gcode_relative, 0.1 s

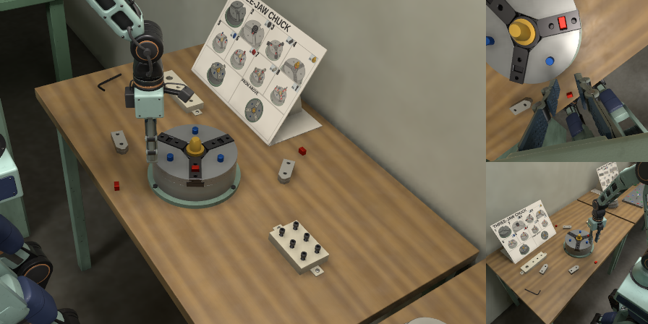R 396 -106 140, 2 -1 -100, -44 -90 0, 32. Base. Camera -74 -1066 1049, 46 60 -66, 83 -55 8

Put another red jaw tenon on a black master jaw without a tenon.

G91 G1 X-18.4 Y13.3 Z-12.2 A-0.1 B0.1 C1.0 S32.2
